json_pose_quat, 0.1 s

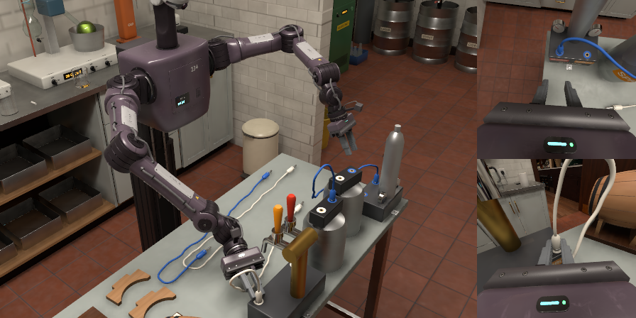R 712 -375 78, 85 -44 -30, -46 -89 -1, 15. L 615 316 154, 48 0 -88, 0 -100 0, 32. Base. Camera 1248 -1088 1041, -54 66 -52, 78 63 -2
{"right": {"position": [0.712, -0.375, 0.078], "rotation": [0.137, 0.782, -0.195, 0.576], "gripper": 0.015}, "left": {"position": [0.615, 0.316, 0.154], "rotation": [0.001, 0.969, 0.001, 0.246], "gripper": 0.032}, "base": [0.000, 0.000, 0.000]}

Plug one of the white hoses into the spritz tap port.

{"right": {"position": [0.713, -0.375, 0.079], "rotation": [0.130, 0.797, -0.192, 0.558], "gripper": 0.000}, "left": {"position": [0.616, 0.316, 0.154]}}
